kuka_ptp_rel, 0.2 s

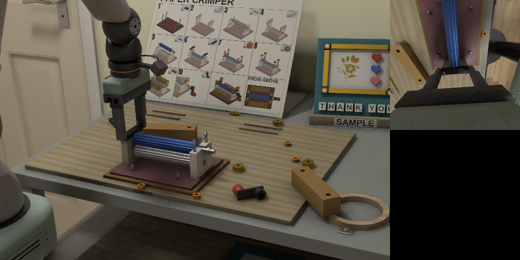R joints 28 13 15 131 -6 37 -98, 394 -85 96, 0 0 -100, -100 0 0, 67. Torso joints 470. Camera -659 -831 611, 81 45 -38, 47 -88 -5

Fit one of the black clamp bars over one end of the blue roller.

PTP_REL {A1 -0.07, A2 0.30, A3 -0.06, A4 0.10, A5 -0.16, A6 -0.38, A7 0.14}
GRIP(62.4)
